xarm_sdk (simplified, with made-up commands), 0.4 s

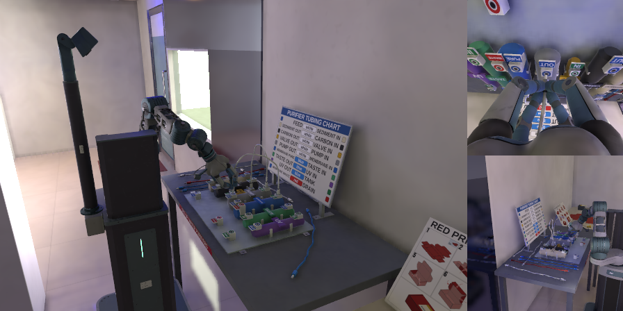R -195 -411 134, -5 -54 -84, 74 -59 33, 8, tips 0 -12 157, 12 0 157, 0 15 158, -15 0 158. Base. Camera -1463 129 728, 87 -38 -32, -41 -91 -2
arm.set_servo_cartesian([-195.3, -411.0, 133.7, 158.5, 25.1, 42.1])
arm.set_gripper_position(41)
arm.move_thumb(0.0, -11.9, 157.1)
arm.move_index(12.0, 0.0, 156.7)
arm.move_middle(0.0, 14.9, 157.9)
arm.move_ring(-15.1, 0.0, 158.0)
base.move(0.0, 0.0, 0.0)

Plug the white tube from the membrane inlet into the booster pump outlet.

arm.set_servo_cartesian([-195.5, -410.8, 122.4, 158.5, 25.1, 42.0])
arm.set_gripper_position(0)
arm.move_thumb(0.0, -6.9, 154.6)
arm.move_index(6.2, 0.0, 154.0)
arm.move_middle(0.0, 6.5, 154.1)
arm.move_ring(-6.5, 0.0, 154.0)
